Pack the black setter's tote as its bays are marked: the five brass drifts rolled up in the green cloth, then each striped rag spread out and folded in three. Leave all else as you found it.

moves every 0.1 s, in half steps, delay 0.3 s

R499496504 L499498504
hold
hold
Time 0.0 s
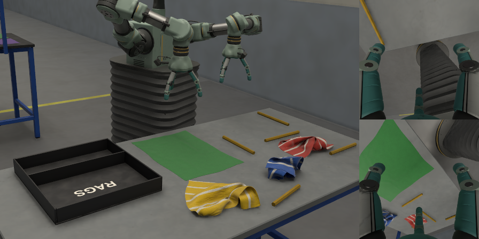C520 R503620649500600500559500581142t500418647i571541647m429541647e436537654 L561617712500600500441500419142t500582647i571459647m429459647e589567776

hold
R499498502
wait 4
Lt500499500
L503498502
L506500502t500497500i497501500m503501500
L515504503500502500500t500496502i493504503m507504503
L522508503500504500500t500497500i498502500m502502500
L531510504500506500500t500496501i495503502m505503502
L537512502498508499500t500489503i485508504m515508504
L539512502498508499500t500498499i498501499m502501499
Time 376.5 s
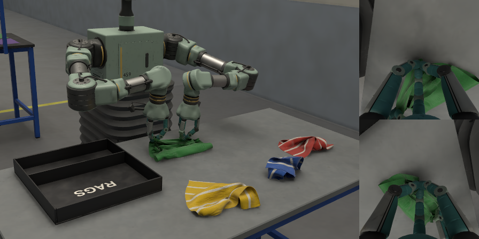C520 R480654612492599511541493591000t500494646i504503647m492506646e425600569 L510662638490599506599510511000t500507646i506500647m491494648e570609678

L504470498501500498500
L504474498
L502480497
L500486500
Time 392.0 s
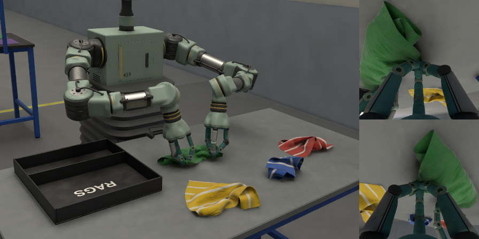C520 R508661580528596496554488583000t500494646i504503647m492506646e423608570 L537661597496596473596512526000t500507646i506500647m492494648e569609677

hold
R500498500t500522485i472483475m526483479 L500498500t500478485i469514474m530519475
R501498498t500512492i484490486m516489489 L501498498t500488492i481507486m519513486
R502498497t500493499i506502497m497500499 L502496497t500506499i503495497m498501497
R503496495t500495500i506503499m498500501 L503496495t500503500i503495499m499501499
R504494493t500487500i514509500m490505501 L504494493t500512501i511489500m490496500
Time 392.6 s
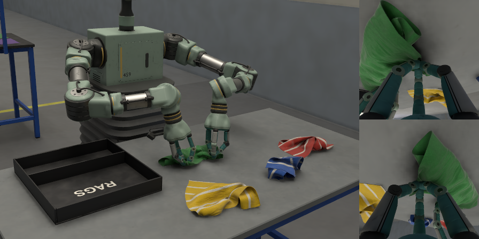C520 R509661580528596496554488583000t500494646i504503647m492506646e423609570 L537661597496596473596512526000t500507646i506500647m492494648e569609676

R505494492t500487501i513508502m489506502 L504494493t500515501i514488501m488494500
R507494493t500491500i509505501m492504500 L505494492t500510500i511492500m490495500
R507494493 L505494492t500503500i505498501m496498500
R506490494 L504492493i500501500
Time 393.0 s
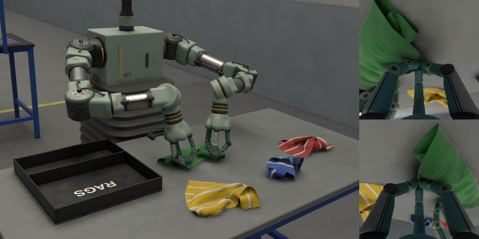C520 R509661579528596496554488583009t500487646i510506645m489507646e424608570 L538661596496596473596512527008t500513646i510495646m489493646e569609676

R504488493 L504488493
R503482495i499500500 L503482495i499501500
R502480497t500503499i495497498m505498498 L502480497
Rt500507497i491495496m509495496 L501482498
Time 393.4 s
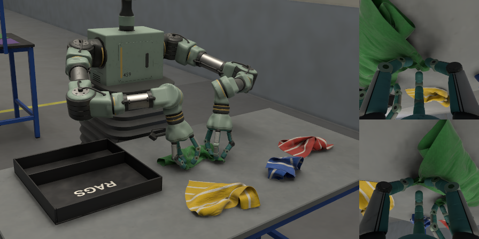C520 R511661577528596496554488583027t500478646i519511646m481511646e425608570 L539661594496596473596512527029t500522647i520488647m481489646e569608675

R500490500t500499501i501500501m499501501
Rt500498502i504502502
Rt500496502m495503503
Rm498501501 L499498502
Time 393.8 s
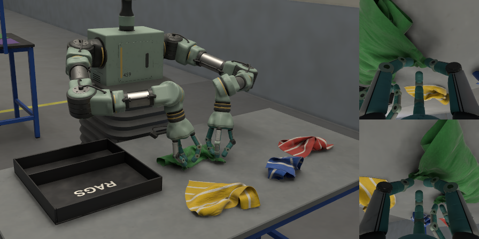C520 R511658576528596496554488583020t500481645i515509645m485509645e425606570 L539658593496596473596512527028t500522647i519489646m481489646e569607674

hold
R496494502501500503500t500499500i501501500m499501500 L498496503500498500500t500501500i500499500
R494490501501502503500i501501500 L498490506503498499500
R489478502503506507500t500497500i503502500m497502500 L502480511507494500500t500503500i502498500m498499500
R483466501502510511500 L504466517512492500500
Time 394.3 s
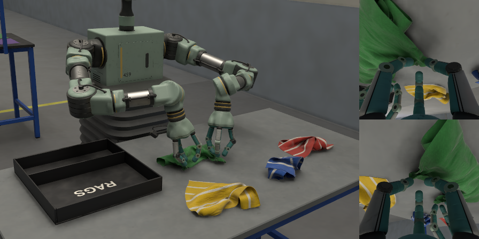C520 R511658576528596496554488583027t500478647i518510647m482511647e425606570 L539658593496596473596512527028t500522647i519489646m481489646e569606674

R476458501505512515500t500495500i504503500m496502500 L504460524513488502500t500505500i505498500m495497500
R470458502505512515500i503502500 L503458528516486501500
R470464502505512515500t500496500i504502500m496502500 L504466531514486500500t500505500i505497500m495497500
R472474503504512512500 L502474530512488500500
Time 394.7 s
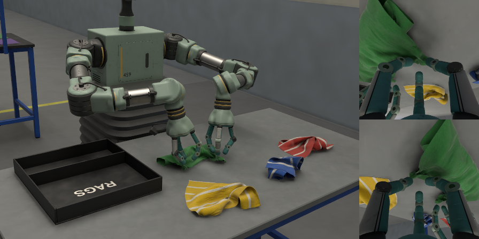C520 R510655576523597496557489581033t500475647i521512647m479512647e426602569 L540655595497597476595511530032t500525647i521488646m479488646e569603674

R473482504503512509500t500497500i504502500m496502500 L500482529509490501500t500505500i505497500m495497500
R475488505502510508500 L499488531507490500500
R474490507501510506500t500496500i503502500m497502500 L499490531507490500500t500505500i505497500m495497500
R474492507501510506500 L498492532507490500500
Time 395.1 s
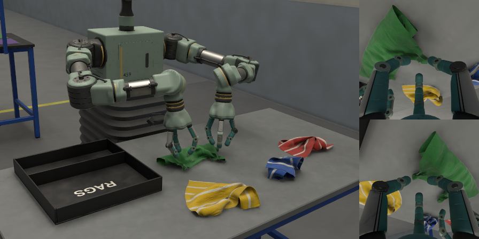C520 R505650576516599497563492578041t500471647i524514647m476514647e426598569 L541650599498599483592509537042t500530647i525485647m475486646e570599674

R472492506501510506500t500496500i503502500m497502500 L499492531507490500500t500505500i505497500m495497500
R472492506501510506500 L498492532507490500500t500504500
R472492506503510507500t500497500i503502500m497502500 L499492531507492500500t500506500i505498500m495497500
R474494507503508507500 L499492531507490500500t500504500m497498500
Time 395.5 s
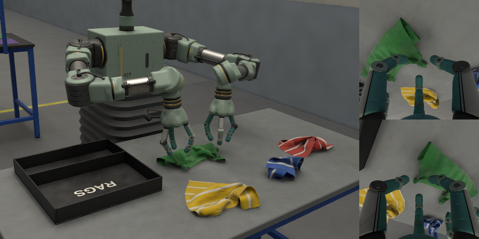C520 R501648577512599498567493574048t500468647i528516647m472516647e424596568 L541649604498599487590507543054t500535647i530482647m470483647e571597675

R474494507502510508500t500497500i503502500m497502500 L499492531507490500500t500505500i505497500m495497500
R472494506500510507500i503501500 L498492532507490500500
R472492506501510506500t500496500i504502500m497502500 L498492532507490500500t500505500i505497500m495497500
R472492506501510506500 L496494531506492499500i503498500
